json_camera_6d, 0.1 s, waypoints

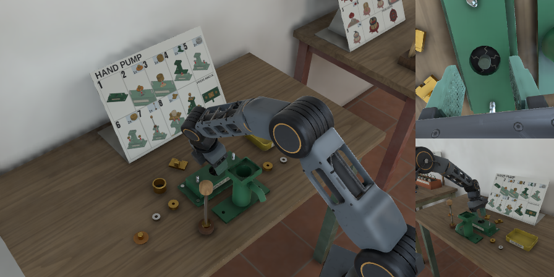R 18 68 1278, 23 55 80, 65 53 -55, 54. Camera 1009, 0 -73 -69
{"arm": {"position": [0.018, 0.068, 1.278], "rotation": [0.724, -0.646, 0.241, 0.652, 0.527, -0.546], "gripper": 0.054}}

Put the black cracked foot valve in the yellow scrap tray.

{"arm": {"position": [0.021, 0.071, 1.284], "rotation": [0.724, -0.646, 0.241, 0.652, 0.526, -0.546], "gripper": 0.038}}
